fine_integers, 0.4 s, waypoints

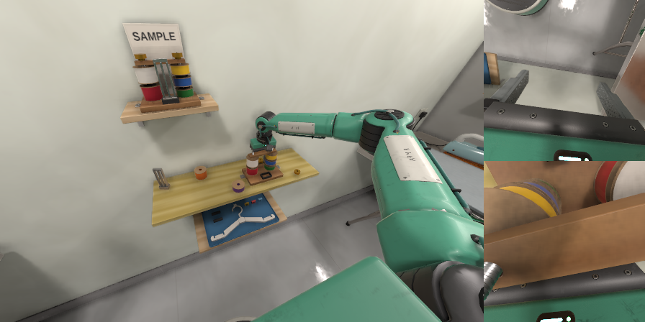R 691 -348 17, 8 0 -100, 7 100 1, 38. L 365 437 175, 0 0 -100, 0 100 0, 110. Base. Head -21 38. Camera 135 -31 510, 73 -29 -62, -36 -93 0
69064,-34849,1711,1129,30561,86,3765,36500,43680,17505,3,-31396,9,11000,0,0,0,-3720,6675

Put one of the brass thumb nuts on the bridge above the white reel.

69074,-34773,1724,1128,30563,85,2187,36504,43660,17501,2,-31405,-1,11000,3,16,3,-3707,6675
